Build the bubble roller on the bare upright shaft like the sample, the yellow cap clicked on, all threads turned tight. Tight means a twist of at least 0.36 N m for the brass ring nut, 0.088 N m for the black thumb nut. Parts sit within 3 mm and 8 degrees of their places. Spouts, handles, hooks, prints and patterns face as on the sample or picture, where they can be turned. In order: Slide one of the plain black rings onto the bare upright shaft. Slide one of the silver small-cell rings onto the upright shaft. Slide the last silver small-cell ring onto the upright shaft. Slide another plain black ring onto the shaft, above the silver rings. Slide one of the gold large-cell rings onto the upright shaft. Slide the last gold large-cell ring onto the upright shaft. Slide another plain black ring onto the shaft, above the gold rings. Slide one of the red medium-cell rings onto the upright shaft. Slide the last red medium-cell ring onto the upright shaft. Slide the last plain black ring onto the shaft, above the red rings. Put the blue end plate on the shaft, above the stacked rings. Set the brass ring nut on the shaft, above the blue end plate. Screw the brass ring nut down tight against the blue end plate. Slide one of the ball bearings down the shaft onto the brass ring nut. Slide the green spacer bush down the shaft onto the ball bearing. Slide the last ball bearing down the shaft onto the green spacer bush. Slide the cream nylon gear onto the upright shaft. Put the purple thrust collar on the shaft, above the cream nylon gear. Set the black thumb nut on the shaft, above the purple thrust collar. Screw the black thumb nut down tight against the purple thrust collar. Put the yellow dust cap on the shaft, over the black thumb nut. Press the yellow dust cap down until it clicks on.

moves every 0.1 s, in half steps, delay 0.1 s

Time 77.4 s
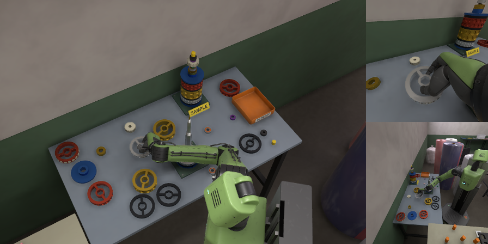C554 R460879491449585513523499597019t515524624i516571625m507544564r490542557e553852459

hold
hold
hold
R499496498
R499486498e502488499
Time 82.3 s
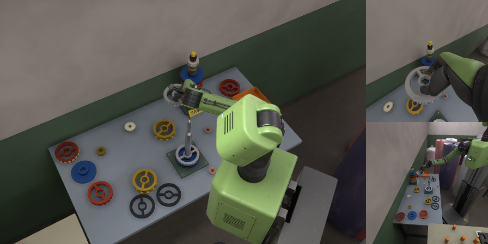C554 R504809512455585528550499586019t515523624i516570625m507545562r490543556e581782455

B500500481
hold
R495498497
hold
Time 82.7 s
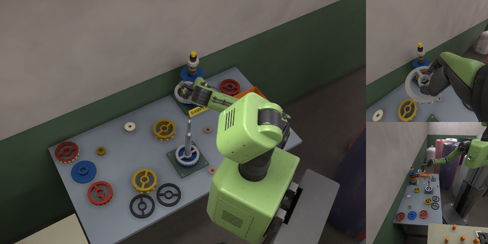C554 R513809514456585530555499584019t515523624i516570625m507545562r490543556e588782452

hold
hold
R498480482502498499500
R494460462502496499500
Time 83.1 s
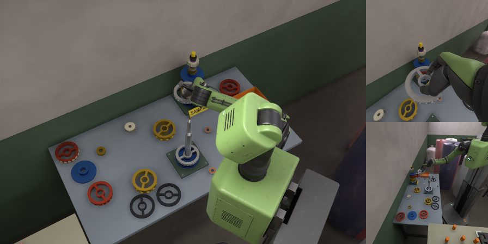C554 R512809514456585530554499584019t515523624i516571625m507545562r490543556e588782452

R493446441504492501500
R494442424504488501500
R502466413500482500500t504519495
R509496406496478501500
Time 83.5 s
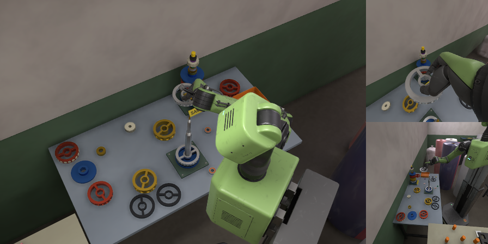C554 R511798500454584528548497588019t515523624i516570625m507545562r490543556e590781452

R514518411494476502500
R517532425494474502500
R510542454496474501500
R501546485498476501500
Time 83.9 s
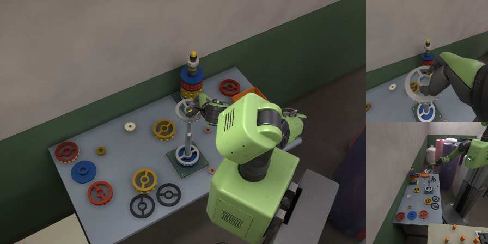C554 R514802483449584517531500595019t516523624i516570625m507545562r490543556e602778447

R497548499499478498500
R500546500499478498500
R502546499500478500500t501519495
R502546499500478500500
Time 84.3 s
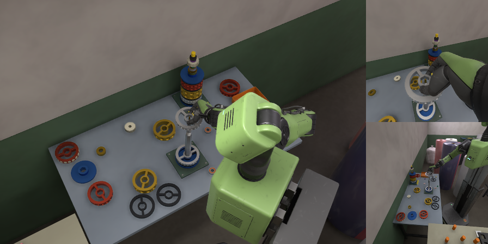C554 R514813482447585508514500599019t516523624i516570625m507545562r490543556e609773446

R500550500500478500500
R500554500500480500500
R500552500500484500500
R500544500501490502500
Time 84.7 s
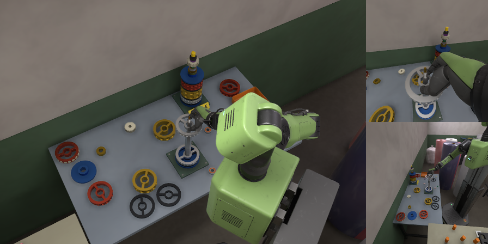C554 R514825482447585499499500600019t515524624i516571625m507545562r490543556e612773443

R500526500
R500508500500498500500
hold
hold
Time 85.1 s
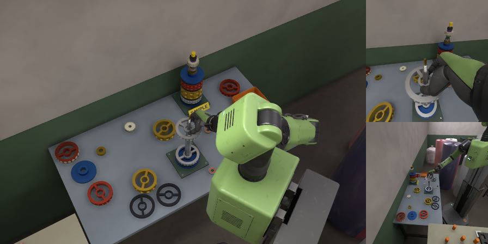C554 R513830482447584497495500600019t515524624i516571625m507545562r490543556e611776439

R502506499
R503516501500498500500
R503518501500496500500
R500518500
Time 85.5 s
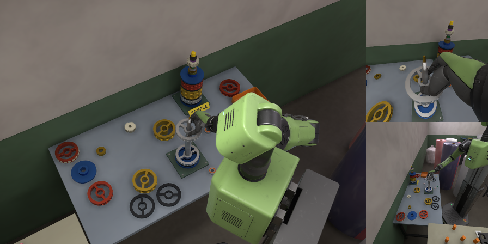C554 R514832482447585496494500600019t515524624i516571625m507545562r490543556e611777438

R499520498500498500500
R499522498500498500500
R502522499500498500500
R500520500500498500500
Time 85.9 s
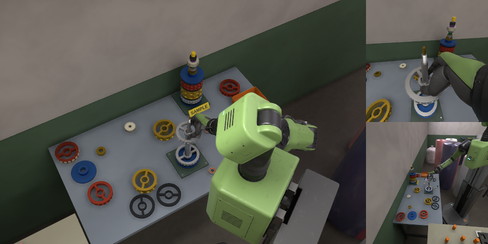C554 R514837482447585495492500600019t515524624i516571625m507545562r490543556e610780435

R500518500500498500500
R500518500500498500500
R500518500
R500522500500498500500
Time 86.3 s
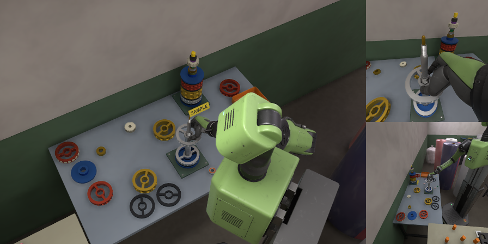C554 R514842482447585495490500600019t515524624i516571625m507545562r490543556e609782433

R500532500
R500542500500498500500
R500554500t504519495
R500566500501498502500
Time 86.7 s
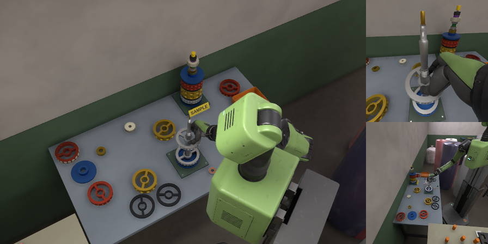C554 R514850482447584494489500599019t515524624i516571625m507545562r490543556e606786429

R500576500501496502500
R500580500
R500572500
R500560500
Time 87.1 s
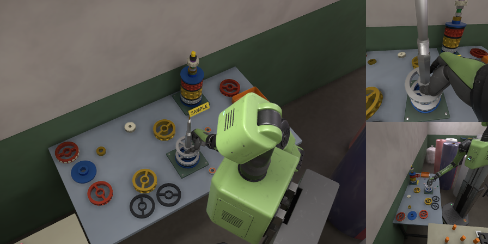C554 R514867482446584493487500599019t516524624i516571625m507545562r490543556e598793423

R500548500
R500536500
R500526500
R500520500
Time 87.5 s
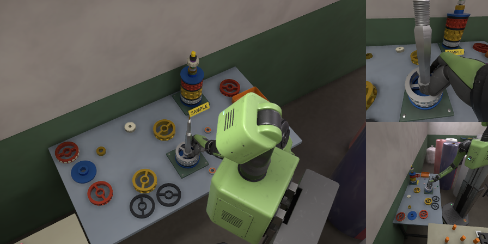C554 R514877482446584493487500599019t516524624i516571625m507545562r490543556e591797421

hold
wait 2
R500500500t501509498i501490498
Rt499500500i500499500
Rt500499500i500502500
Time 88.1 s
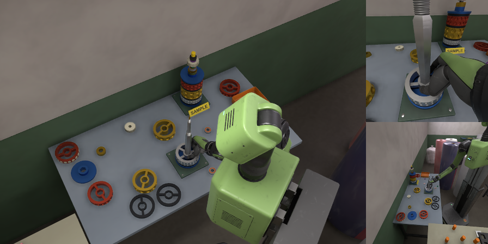C554 R514879482446584493487500599021t516522624i516572625m507545562r490543556e588798421

Rt500498500i500503500
Rt500497500i500503500
Rt500494500i500504500m500499503r500499502
Rt500495500m500499506r500499505
Rr500499505
Rt499499500m500500506r500499505
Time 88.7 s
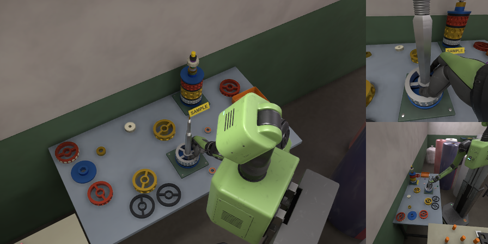C554 R514879482446584493487500599029t516517624i515576625m507544566r490542558e588798421

Rm500500506r500499504
R502490499r500498504
R504474501
R520464504
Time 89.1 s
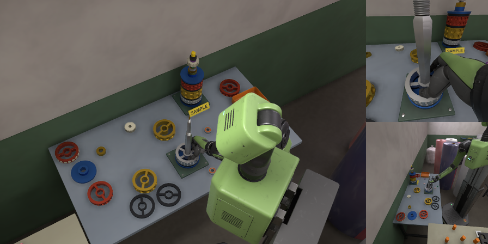C554 R514878482446584493487500599030t515516624i515577625m507544573r490541564e589798421

R542466505m500500501r500500501
R561470499502496499500t500503500i500498500
R573474484502488499500t500510499i500492499m500500499r500500499
R571474459501482502500t500504500i500497500m499500500r500501500
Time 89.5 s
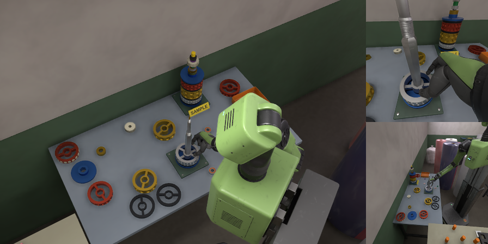C554 R522871483447584493486500599029t515516624i516577625m507544574r490540566e600792423

R557474432499476503500t500499500i499501500r500500501
R549472414498474501500m500500501r500500501
R545472407498472501500
R541474415496474501500
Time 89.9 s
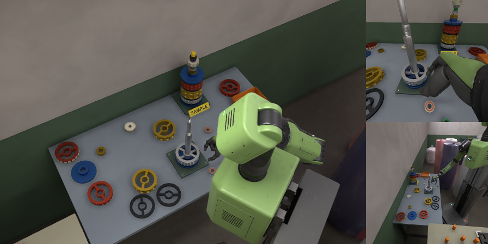C554 R536865469448584484470500595025t515519624i515574625m506544574r490540566e616781422

R535478434496480501500
R523486456498486501500
R510492480
hold
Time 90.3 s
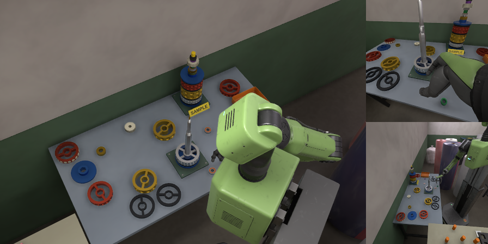C554 R543861454451583475456501590026t515518624i515575625m506544574r490540566e625772419

hold
hold
B500500502
B500500508
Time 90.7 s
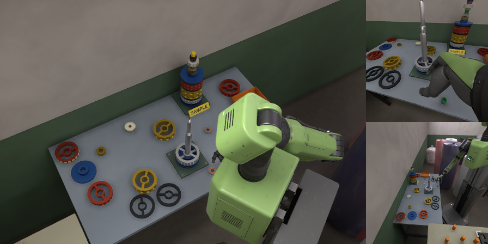C554 R543861454451583474455501589026t515518624i515575625m506544574r490540566e625771420

R500500500 B500500518
B500500528
B500500537
B500500545
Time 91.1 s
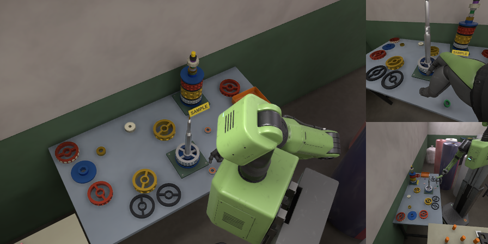C554 R539861453452583472451501587026t515518624i515575625m506544574r490540566e622771423

B500500553
B500500560
R497500499 B500500566
B500500570
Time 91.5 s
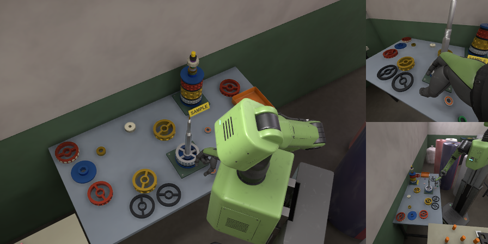C554 R523861450457583465438501578026t515518624i515575625m506544574r490540566e611771433

B500500574
B500500577
B500500580
B500500581
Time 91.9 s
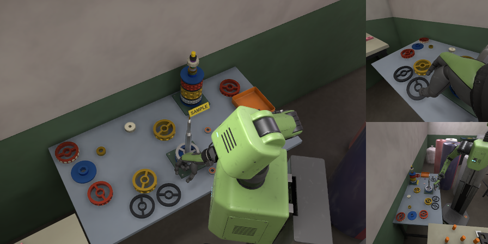C554 R503861441466583456422501562026t515518624i515575625m506544574r490540566e592772444

B500500581
B500500579
B500500576
B500500573
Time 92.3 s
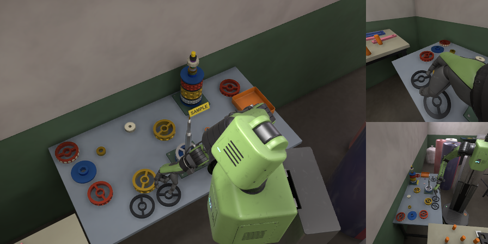C554 R483861426478583449409501541026t515518624i515575625m506544574r490540566e569772451

B500500568
B500500561
B500500554
B500500547
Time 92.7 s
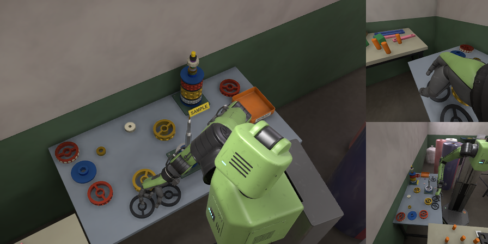C554 R470861410489583446402501521026t515518624i515575625m506544574r490540566e548772452

B500500540
B500500531
B500500522
R501500502 B500500512
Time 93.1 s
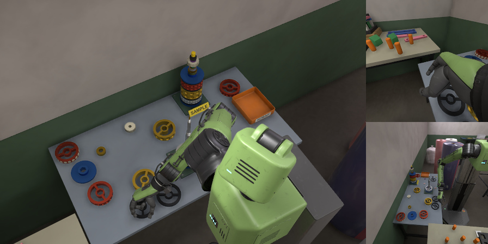C554 R464861399496583445400501509026t515518624i515575625m506544574r490540566e536772451

hold
hold
B500500500
Rt500498501i500504501
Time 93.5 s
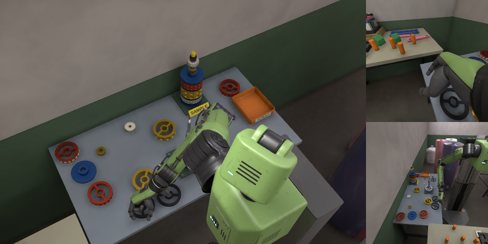C554 R463861398497583445400501507026t515518624i515575625m506544574r490540566e534772451

Rt500490502i500512502
Rt500483501i500522500
Rt500475498i500523498
Rt501479497i501514498
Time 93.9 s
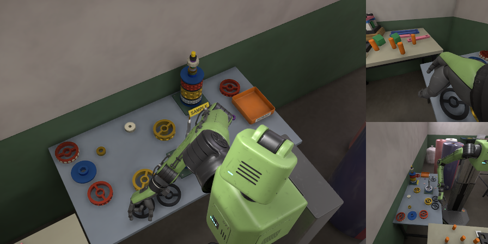C554 R463861398497583445400501507043t515508626i514588627m506544574r490540566e534772451

Ri501509498
Rt500495499
hold
R501500502t500502501i500498501
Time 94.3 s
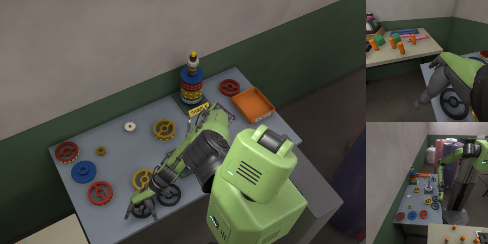C554 R463861397497583445400501507073t515487623i515606624m506544574r490540566e534772451

R506514517499502498500t500511502i500489502
R511530539501504497500t500513501i500489501
R515546558503506497500t500512500i500488499
R521556575503510495500t500509496i500488490
